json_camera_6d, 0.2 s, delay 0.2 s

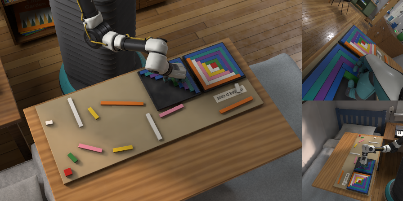R 99 -92 1847, -4 51 86, 91 -33 24, 13, tips 17 27 107, 17 67 108, 6 43 74, -10 40 66, -21 39 59. Base. Camera 1563, 4 -51 -86
{"arm": {"position": [0.099, -0.092, 1.847], "rotation": [-0.408, -0.795, 0.450, 0.912, -0.331, 0.243], "gripper": 0.013, "thumb": [0.017, 0.027, 0.107], "index": [0.017, 0.067, 0.108], "middle": [0.006, 0.043, 0.074], "ring": [-0.010, 0.040, 0.066], "little": [-0.021, 0.039, 0.059]}, "base": [0.000, 0.000, 0.000]}

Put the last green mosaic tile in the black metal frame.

{"arm": {"position": [0.090, -0.091, 1.829], "rotation": [-0.342, -0.817, 0.464, 0.939, -0.273, 0.210], "gripper": 0.013, "thumb": [0.017, 0.026, 0.107], "index": [0.017, 0.067, 0.108], "middle": [0.006, 0.043, 0.074], "ring": [-0.010, 0.040, 0.066], "little": [-0.021, 0.039, 0.060]}, "base": [0.000, 0.000, 0.000]}
